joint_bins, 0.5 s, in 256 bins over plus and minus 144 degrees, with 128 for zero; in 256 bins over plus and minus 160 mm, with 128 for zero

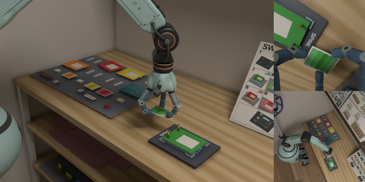R joints 38 38 94 7 42 -134, 408 -330 75, 0 0 -100, -2 100 0, 51, tips 0 -33 137, 30 17 137, -29 17 137. Torso joints 272. Base. Camera -264 -878 580, 64 62 -44, 70 -71 2

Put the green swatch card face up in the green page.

135 136 113 128 135 123 65 128 128 128 128 128 128 128 128 128 128 128 128 128
